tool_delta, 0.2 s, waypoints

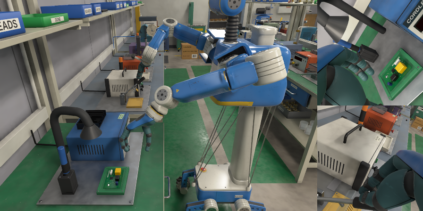R -141 459 1373, -37 93 1, 2 0 100, 0, tips 15 41 124, 22 51 126, 4 48 125. L -91 500 668, -5 97 -26, 100 5 -2, 59, tips 15 -10 125, 21 -84 125, 4 -84 125. Base. Camera 655, -1 44 90, 100 2 0

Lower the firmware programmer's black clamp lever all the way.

R455500524501510500500t501504499i500497499m500501500 L490517483500500500501t500500500i500499501m500500500 B500500500
